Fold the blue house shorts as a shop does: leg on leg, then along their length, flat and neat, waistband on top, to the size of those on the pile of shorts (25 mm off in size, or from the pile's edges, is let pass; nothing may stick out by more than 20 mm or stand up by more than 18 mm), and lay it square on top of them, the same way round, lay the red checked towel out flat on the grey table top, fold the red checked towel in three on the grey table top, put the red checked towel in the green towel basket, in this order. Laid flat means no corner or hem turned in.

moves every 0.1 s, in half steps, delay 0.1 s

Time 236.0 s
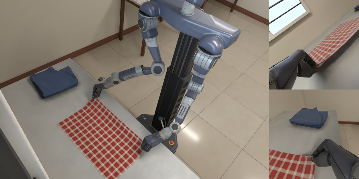C548 R454809507465578447438523575000t513542624i517551625m504551625r488547622l473549609e560731513 L544811413463592486583540539000t514460625i520449626m505450625r487453621l472451609e621738486

R516510518503502498500 L516514518498500497500
R515510514503500498500 L515510516
R515508514503500498500 L515508514500500497500
R512506513 L513508510
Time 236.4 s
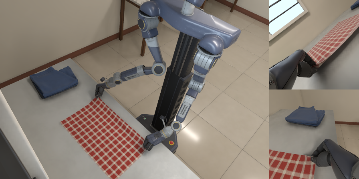C548 R457812510466580450438522576000t513542624i517551625m504551625r488547622l473549609e561731513 L547814417465592485584538538000t514460625i520449626m505450625r487453621l472451609e622737489

R506502508503502500500 L508504507
hold
hold
R501500502
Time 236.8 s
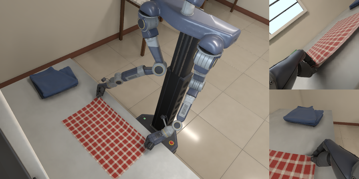C548 R458812511466580451439521577000t513542624i517551625m504551625r488547622l473549609e561730512 L548815418465593485584538538000t514460625i520449626m505450626r487453621l472451609e622737489

hold
hold
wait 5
Rt504522490i503485494m501496497r499501500l499500500 L504498502499500498500t503476490i500515494m500506497r500499501l500499500
R501498504t503509495i503496498m501504499r499508501l497508501 L505498504500500497500t502490495i501502499m499497499r499491502l497492501
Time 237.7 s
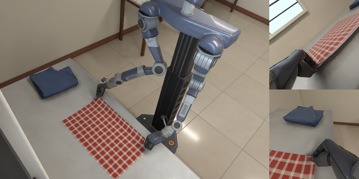C548 R459813511466580451439521577000t513542624i517551625m504551625r488547622l473549609e561730512 L548815418466593485584538538000t514460625i520449626m505450626r487453621l472451609e622737490

R500496507t501488500i501513501m500515501r499519501l498517501 L506498505t501510499i501487500m499485500r498478501l498482501
R500496510t498478500i497523500m500520501r499525500l500524500 L509496506500500497500t500522500i499482499m500480500r499475500l500475500
R501492512t499475501i499524500r500519499 L511490504t500525500i499479499m501484500r501483500l502480499
R500488513t499483500i500517499m500512500r501511499 L510486507500502497500t500517500i499485499m500487500r502491499
